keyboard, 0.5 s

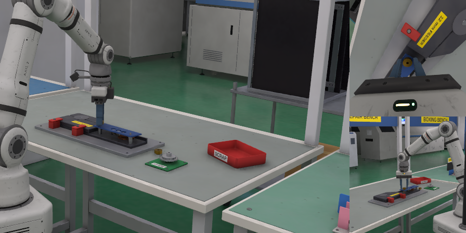R -227 522 1891, 1 100 -1, -2 1 100, 31. Camera 592, 1 25 97, 100 -5 0

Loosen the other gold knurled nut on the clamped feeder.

> e35
